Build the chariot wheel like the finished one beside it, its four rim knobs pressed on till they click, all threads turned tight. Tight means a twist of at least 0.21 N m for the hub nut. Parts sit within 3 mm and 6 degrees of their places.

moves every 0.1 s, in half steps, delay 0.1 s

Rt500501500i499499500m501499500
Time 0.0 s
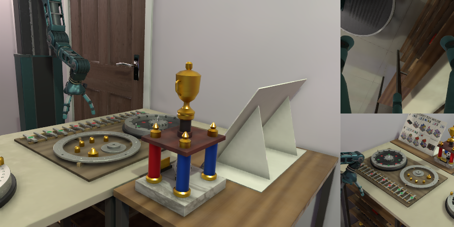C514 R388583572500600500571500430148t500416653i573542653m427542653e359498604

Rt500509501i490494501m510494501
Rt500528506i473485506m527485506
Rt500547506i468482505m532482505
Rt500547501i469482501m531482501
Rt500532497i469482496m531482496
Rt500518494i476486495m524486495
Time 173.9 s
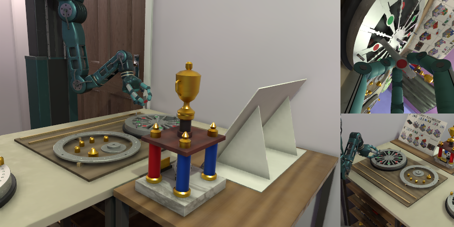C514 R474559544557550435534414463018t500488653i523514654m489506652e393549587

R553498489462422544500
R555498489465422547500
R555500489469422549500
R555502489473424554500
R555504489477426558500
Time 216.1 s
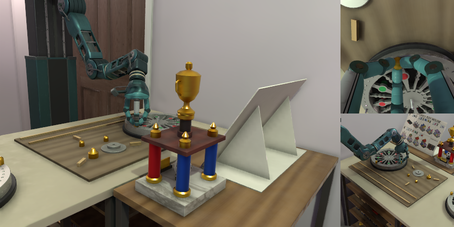C514 R472570498501600499490501600009t500487650i512507650m490506651e421528557

R498508499
R498498499
R498494499
hold
hold
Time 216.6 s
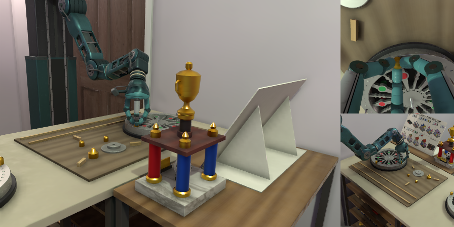C514 R472570498500600500490500600009t500487650i512507651m490506651e422528557

Rt500532477i462478463m539478461
Rt500512494i484491491m516491490
R498494499t500499500i500500501m500500501
Rt500499500i501500500m499500500
Rt500499499i501501499m500500499
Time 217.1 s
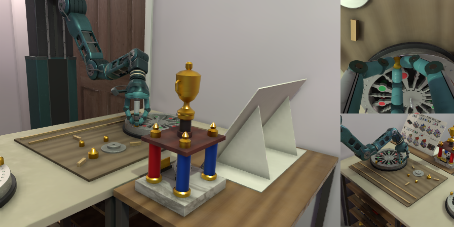C514 R472569498500600500490500600012t500486651i513507652m488507652e421528557

Rt500499499i501501498m500500498
Rt500496499i503502499m498501498
Rt500497500
Rt500499500
Rt500499501i501501501m497502501
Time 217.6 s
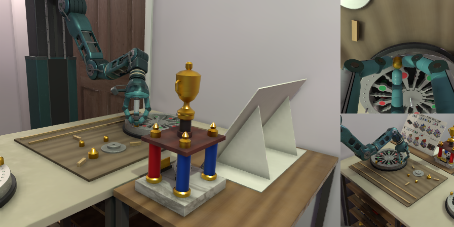C514 R472569498500600500490500600019t500482650i516509651m486508651e422528557

R500498500t500498501i502501501m496502501
R498480499t500497501i502501501m497502501
R490464493t500497501i502501501m498501501
R463464472t500498501
R433480451m499501501
R410492434
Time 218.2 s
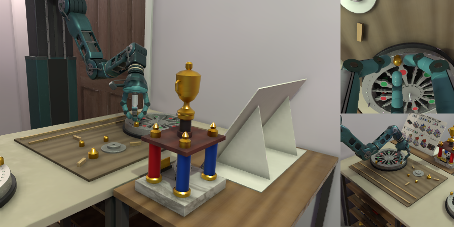C514 R469563496500600500490500600026t500479652i519511652m481511652e421527555

R400498427
R397500424
R400502427
R407512431
R416526440
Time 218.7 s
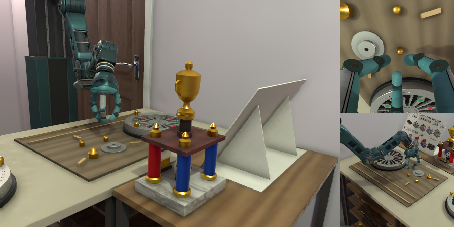C514 R446562479500600500490500600027t500478652i519511652m481511653e410528547

R436540454
R457548469
R480548486
R496538496
R500522500
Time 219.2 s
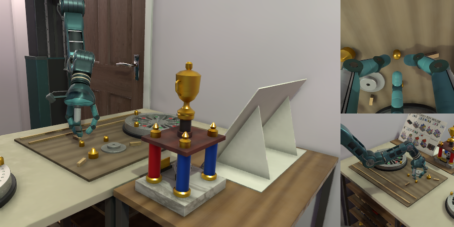C514 R429572467500600501490499600027t500478652i519511652m481511653e402528544

hold
hold
hold
R502506501
R502512501
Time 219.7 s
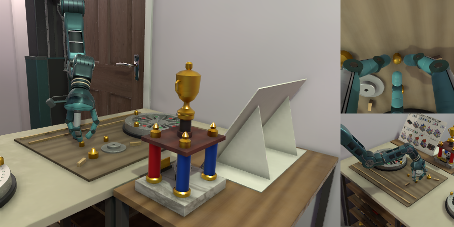C514 R429575467500600500490500600027t500478652i519511652m481511653e402528544

R500516500
R500518500
R500516500
R500512500
hold
